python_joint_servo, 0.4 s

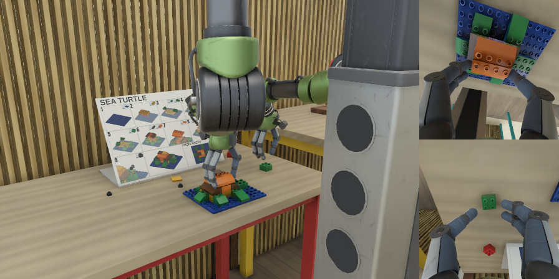R joints -17 11 72 -40 -84 -87, 530 -162 64, 0 0 -100, -31 95 0, 41, tips 0 -30 145, 12 29 147, -12 29 147. L joints -16 -14 100 35 -64 118, 380 77 68, -1 0 -100, 36 -93 0, 65, tips 0 41 145, 12 -36 147, -12 -46 146. Torso joints 743. Base. Camera -451 475 438, 88 -38 -27, -40 -92 -1
right.servo_j([-0.289, 0.195, 1.261, -0.706, -1.470, -1.514])
right.gripper.move(0.041)
right.move_thumb(0.000, -0.030, 0.145)
right.move_index(0.012, 0.029, 0.147)
right.move_middle(-0.012, 0.029, 0.147)
left.servo_j([-0.277, -0.244, 1.749, 0.607, -1.121, 2.058])
left.gripper.move(0.065)
left.move_thumb(0.000, 0.041, 0.145)
left.move_index(0.012, -0.036, 0.147)
left.move_middle(-0.012, -0.046, 0.146)
torso.move(0.743)
base.move(0.000, 0.000, 0.000)

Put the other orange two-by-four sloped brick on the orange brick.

right.gripper.move(0.042)
right.move_thumb(0.000, -0.029, 0.145)
left.servo_j([-0.285, -0.251, 1.817, 0.593, -1.168, 2.089])
left.gripper.move(0.072)
left.move_thumb(0.000, 0.045, 0.145)
left.move_index(0.012, -0.040, 0.147)
left.move_middle(-0.012, -0.047, 0.146)
